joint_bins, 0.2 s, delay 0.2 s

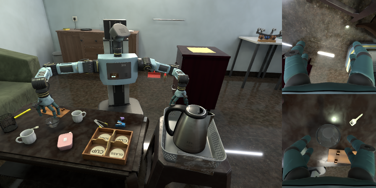R joints 107 95 -103 105 -90 94 -57, 379 -486 517, 0 0 -100, -40 -92 0, 87, tips 19 -52 131, 19 51 131, -19 51 131, -19 -52 131. L joints -28 71 32 116 76 -99 106, 354 445 464, 0 0 -100, 0 -100 0, 112, tips 19 66 131, 19 -66 131, -19 -66 131, -19 66 131. Torso joints 232. Base. Camera 1305 -96 1117, -86 20 -47, 22 98 2

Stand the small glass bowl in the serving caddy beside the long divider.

120 128 123 128 125 116 129 199 128 128 128 128 128 128 128 128 128 128 128 128 128 128 128 128 128 128 128 255 128 128 128 128 128 128 128 128 128 128 128 128 128 128 128 128
